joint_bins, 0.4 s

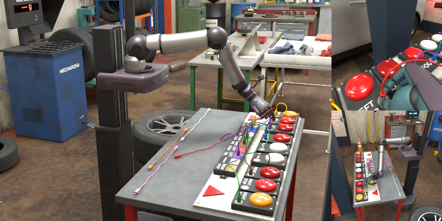R joints -14 83 37 77 57 -63 1, 634 299 62, 49 33 -81, 57 -82 1, 1, tips 13 35 124, 16 57 126, 7 45 62, -10 44 55, -22 42 50. Torso joints 879. Base. Camera 877 -1640 764, -37 87 -33, 92 38 -2

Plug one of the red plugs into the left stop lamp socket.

124 131 125 124 127 123 128 0 129 135 125 130 121 124 128 128 128 128 128 128 128 128 128 128 128 128 128
